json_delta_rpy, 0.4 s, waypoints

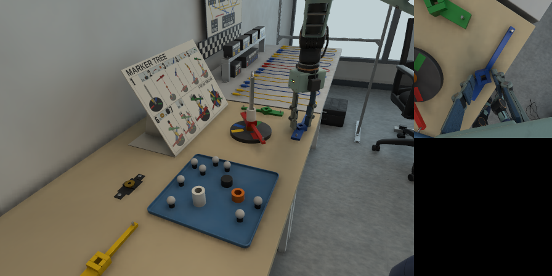R 466 -377 32, 0 0 -100, -59 -81 0, 44. Base. Camera 188 477 491, 54 -66 -51, -79 -61 -5

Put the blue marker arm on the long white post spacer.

{"arm": {"position": {"x": -0.1, "y": 0.0, "z": 0.2}, "grip": 0.15}, "base": {"forward": -0.2, "left": -0.3, "turn_left": 0.0}}
